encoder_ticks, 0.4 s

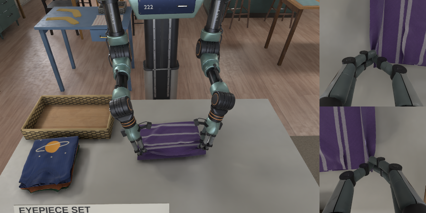R joints 0 -5 84 12 -75 -4, 452 -133 79, 16 29 -94, 99 0 17, 0, tips 0 -6 146, 12 -1 146, -12 7 148. L joints 0 -7 84 10 -75 -4, 451 130 79, 16 -27 -95, -99 0 -17, 0, tips 0 7 146, 12 -1 146, -12 -6 148. Torso joints 932. Base. Camera 1075 -114 872, -75 7 -66, 9 100 0
2051,1986,3003,2185,1197,2001,0,0,-6,146,12,-1,146,-12,7,148,2048,1974,3007,2160,1196,2004,0,0,7,146,12,-1,146,-12,-6,148,932,0,0,2048

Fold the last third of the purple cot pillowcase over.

2001,1986,3089,2197,1175,1999,1,0,1,143,12,-4,145,-12,0,145,1999,1974,3093,2172,1171,2001,0,0,1,143,12,1,145,-12,2,145,932,0,0,2048
